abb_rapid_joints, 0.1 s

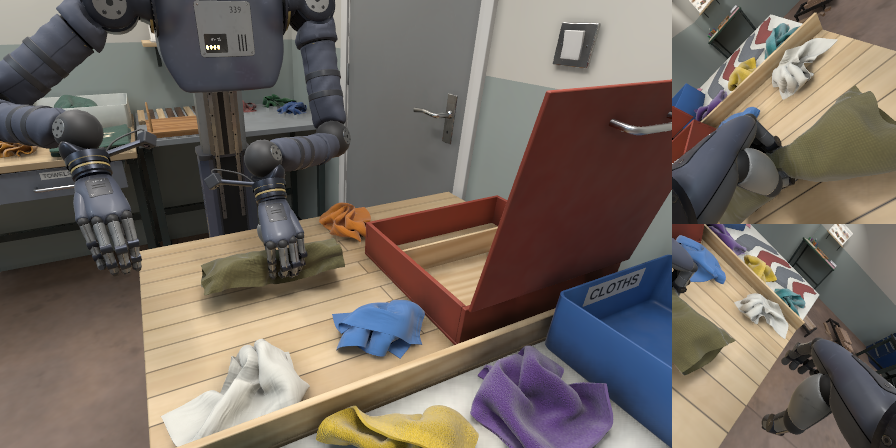R joints 6 56 -27 120 29 -56 35, 476 -271 933, 8 2 -100, 98 18 8, 74, tips 15 2 124, 21 91 126, 4 91 125, -12 92 122, -27 91 108. L joints 21 4 -50 90 -9 -76 49, 504 -24 850, 0 0 -100, -100 4 0, 7, tips 14 -30 125, 21 -50 126, 4 -53 125, -13 -66 121, -27 -68 110. Torso joints 808. Base. Camera 1165 -195 1304, -81 37 -46, 41 91 1
T_ROB_R: MoveAbsJ [6.5,55.7,-27.2,119.8,28.7,-56.3,35.4], vmax, fine, tool0;
T_ROB_R: g_MoveTo 74.0;
T_ROB_R: Set_thumb [14.7,2.3,124.5];
T_ROB_R: Set_index [20.8,91.1,125.5];
T_ROB_R: Set_middle [4.1,91.4,125.4];
T_ROB_R: Set_ring [-12.5,92.0,122.0];
T_ROB_R: Set_little [-26.9,91.4,108.4];
T_ROB_L: MoveAbsJ [21.1,3.5,-49.9,90.0,-9.2,-76.2,49.4], vmax, fine, tool0;
T_ROB_L: g_MoveTo 7.0;
T_ROB_L: Set_thumb [14.4,-29.7,125.1];
T_ROB_L: Set_index [21.1,-50.2,125.5];
T_ROB_L: Set_middle [3.6,-53.1,124.8];
T_ROB_L: Set_ring [-12.5,-66.0,121.2];
T_ROB_L: Set_little [-27.1,-68.3,109.6];
Set_torso [808.4];
Set_base [0.0,0.0,0.0];

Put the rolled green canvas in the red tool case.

T_ROB_R: MoveAbsJ [6.4,55.7,-27.1,119.8,28.7,-56.3,35.5], vmax, fine, tool0;
T_ROB_R: Set_thumb [14.8,2.2,124.4];
T_ROB_R: Set_index [20.5,91.3,125.5];
T_ROB_R: Set_middle [4.1,90.9,125.4];
T_ROB_R: Set_ring [-12.4,92.2,122.0];
T_ROB_R: Set_little [-27.2,93.4,108.1];
T_ROB_L: MoveAbsJ [21.2,3.5,-49.9,90.1,-9.2,-76.4,49.3], vmax, fine, tool0;
T_ROB_L: g_MoveTo 0.0;
T_ROB_L: Set_thumb [14.8,-35.9,123.8];
T_ROB_L: Set_index [21.1,-49.4,124.9];
T_ROB_L: Set_middle [3.7,-52.9,124.5];
T_ROB_L: Set_ring [-12.5,-67.0,121.2];
T_ROB_L: Set_little [-27.2,-68.2,109.1];
Set_base [0.1,0.0,0.0];
